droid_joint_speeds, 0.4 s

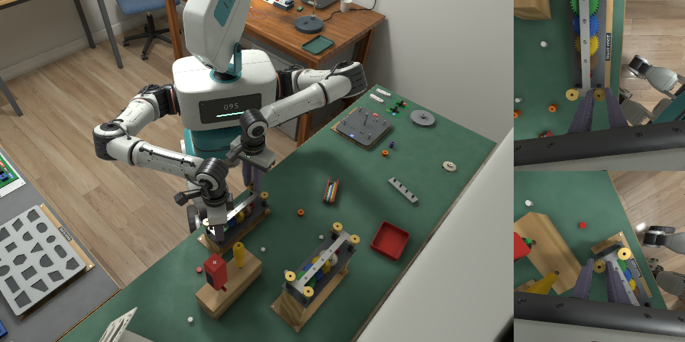R joints 111 23 -99 79 109 -93 -31, 511 -111 113, 0 0 -100, -100 7 0, 24. L joints 126 17 -105 106 -57 78 33, 361 21 114, 0 0 -100, -74 -67 0, 23. Torso joints 223. Base. Camera 1072 -152 1029, -63 17 -76, 24 97 2

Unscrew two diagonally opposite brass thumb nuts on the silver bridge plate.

[-0.11, 0.02, 0.18, 0.01, -0.13, -0.11, -2.19, 1.00, 0.34, -0.12, -0.37, 0.00, 0.32, -0.29, 2.03, 1.00, 0.000, 0.000, 0.000, 0.000]
